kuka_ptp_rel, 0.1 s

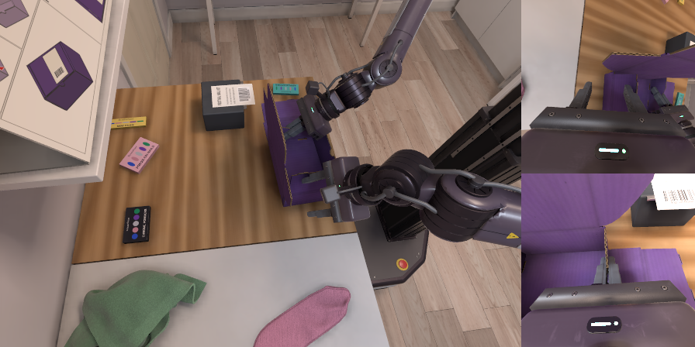R joints -3 26 -59 79 33 -23 38, 421 -126 29, 74 6 -67, 8 -100 0, 2. L joints -12 26 -25 105 -23 -48 64, 414 101 125, 43 -27 -86, 3 -95 32, 59. Torso joints 931. Base. Camera 569 315 668, -9 -46 -88, -99 13 4

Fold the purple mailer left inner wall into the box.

R: GRIP(0.0)
L: PTP_REL {A1 0.50, A2 -0.09, A3 -2.49, A4 -0.75, A5 4.07, A6 0.30, A7 -1.92}
L: GRIP(71.9)
